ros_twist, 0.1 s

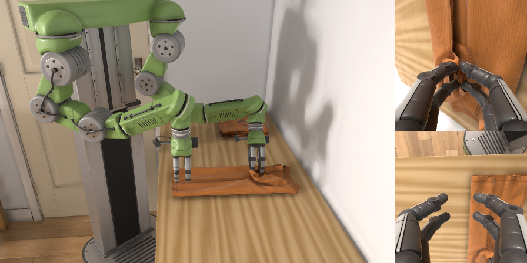R 380 16 910, 0 0 -100, -81 59 0, 41, tips 18 -28 147, 18 28 146, -18 28 146, -18 -28 146. L 449 330 822, 44 -39 -81, -60 54 -59, 0, tips 19 3 147, 18 -8 148, -18 -8 148, -18 8 147. Base. Camera 1112 -545 1554, -67 58 -46, 65 76 0

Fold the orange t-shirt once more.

right_twist: {linear: {x: 0.000, y: 0.000, z: 0.000}, angular: {x: 0.00, y: 0.00, z: 0.00}}
right_gripper: {position: 0.040}
right_thumb: {thumb_x: 0.000, thumb_y: 0.000, thumb_z: 0.000}
right_index: {index_x: 0.000, index_y: 0.000, index_z: 0.000}
right_middle: {middle_x: 0.000, middle_y: 0.000, middle_z: 0.000}
right_ring: {ring_x: 0.000, ring_y: 0.000, ring_z: 0.000}
left_twist: {linear: {x: -0.005, y: 0.002, z: -0.002}, angular: {x: -0.02, y: -0.05, z: -0.30}}
left_gripper: {position: 0.000}
left_thumb: {thumb_x: 0.000, thumb_y: 0.000, thumb_z: 0.000}
left_index: {index_x: 0.000, index_y: 0.000, index_z: 0.000}
left_middle: {middle_x: 0.000, middle_y: 0.000, middle_z: 0.000}
left_ring: {ring_x: 0.000, ring_y: 0.000, ring_z: 0.000}
cmd_vel: {linear: {x: 0.000, y: 0.000}, angular: {z: 0.00}}
